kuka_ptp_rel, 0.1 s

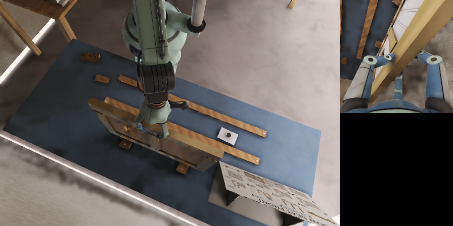R joints -30 21 99 -10 46 36, 464 244 344, 16 0 -99, 99 0 16, 42, tips 0 -11 145, 28 26 147, -28 26 147. Torso joints 301. Base. Camera 670 363 1026, -36 -12 -92, -38 93 3

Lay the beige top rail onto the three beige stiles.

PTP_REL {A1 0.02, A2 0.18, A3 0.03, A4 -0.03, A5 -0.21, A6 0.03}
GRIP(27.4)
